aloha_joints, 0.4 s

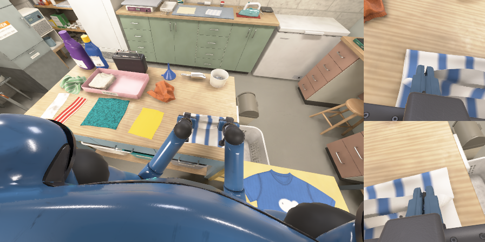R joints -13 -6 132 -10 -77 11, 518 -151 105, 76 0 -65, 0 -100 0, 7. L joints -31 -4 129 -24 -81 25, 502 62 104, 76 0 -65, 0 -100 0, 3. Torso joints 698. Base. Camera 98 15 709, 52 11 -85, 21 -98 0
[-0.548, -0.061, 2.244, -0.412, -1.413, 0.443, 0.03, -0.235, -0.111, 2.300, -0.179, -1.349, 0.196, 0.07, 0.698, 0.000, 0.000, 0.000]

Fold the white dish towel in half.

[-0.636, -0.215, 2.247, -0.531, -1.241, 0.597, 0.06, -0.271, -0.293, 2.311, -0.242, -1.107, 0.274, 0.05, 0.698, 0.000, 0.000, 0.000]
